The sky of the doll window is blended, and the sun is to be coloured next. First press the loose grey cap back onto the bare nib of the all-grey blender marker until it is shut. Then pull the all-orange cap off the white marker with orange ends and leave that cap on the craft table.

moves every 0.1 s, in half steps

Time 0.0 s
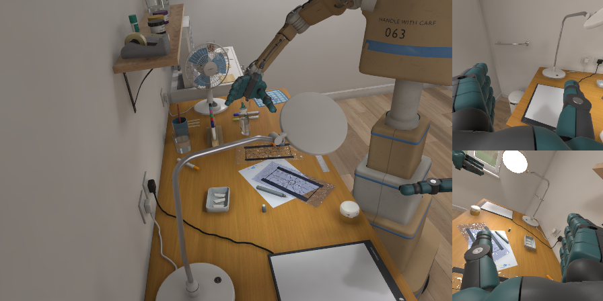C532 R512653580489507401410457507157t500404681i543593684m514593684r486593684l457593684e579595668 L613652399410507457457501590157t500597680i543407683m514407683r486407683l457407683e726643491

R504496500i500498500m500498500r500498500l500498500 L503498499
Rt500493495i500501498m500501498r500501498l500501498
R502496501t500507502i500494501m500494501r500494501l500494501
R502496501t500524508i500492502m500492502r500492502l500492502 L504496502
Ri500490503m500490503r500490503l500490503
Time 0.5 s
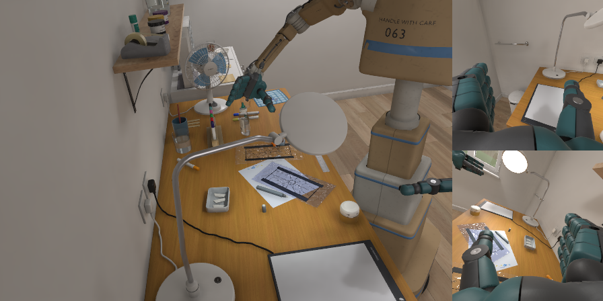C532 R512653580489507401410457507148t500413684i543587685m514587685r486587685l457587685e579595668 L613652399410507457457501590157t500597680i543407683m514407683r486407683l457407683e726643491

Rt500525507i500492502m500492502r500492502l500492502
Rt500525505i500493501m500493501r500493501l500493501
Rt500525504i500494501m500494501r500494501l500494501
Rt500525502i500495500m500495500r500495500l500495500
Rt500525500i500495500m500495500r500495500l500495500
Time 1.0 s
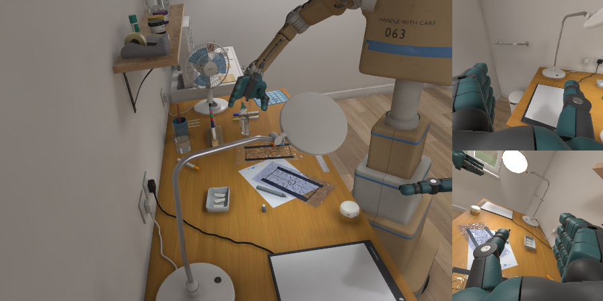C532 R512653580489507401410457507105t500446690i543577686m514577686r486577686l457577686e579595668 L613652399410507457457501590157t500597680i543407683m514407683r486407683l457407683e726643491

Rt500525499i500495500m500495500r500495500l500495500
Rt500525498i500495500m500495500r500495500l500495500
Rt500525496i500495500m500495500r500495500l500495500
Rt500524495i500495500m500495500r500495500l500495500
Rt500524494i500495500m500495500r500495500l500495500
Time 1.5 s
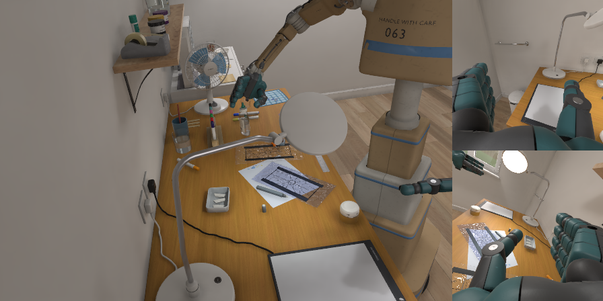C532 R512653580489507401410457507065t500479687i543569686m514569686r486569686l457569686e579595668 L613652399410507457457501590157t500597680i543407683m514407683r486407683l457407683e726643491

Rt500522493i500495500m500495500r500495500l500495500
R506494500t500517492i500495499m500495499r500495499l500495499
R506492500t500512493i500495499m500495499r500495499l500495499
Rt500509493i500495499m500495499r500495499l500495499
Rt500509493i500495499m500495499r500495499l500495499
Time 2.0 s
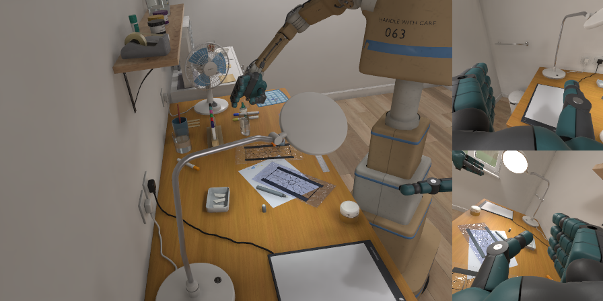C532 R512652580489507401410457507037t500499678i543562685m514562685r486562685l457562685e579595668 L613652399410507457457501590157t500597680i543407683m514407683r486407683l457407683e726643491

Rt500508493i500495499m500495499r500495499l500495499
R503496499t500508493i500495499m500495499r500495499l500495499 L502498501t500498500i500502500m500502500r500502500l500502500
R493502482501508509500t500507493i500495499m500495499r500495499l500495499 L489492506498506499500t500492500i500507500m500507500r500507500l500507500
R477510458503518519500t500506492 L475484513494514498500t500488500i500512500m500512500r500512500l500512500
R463518434507526525500t500504494 L460476518492524494500t500489500i500512500m500512500r500512500l500512500
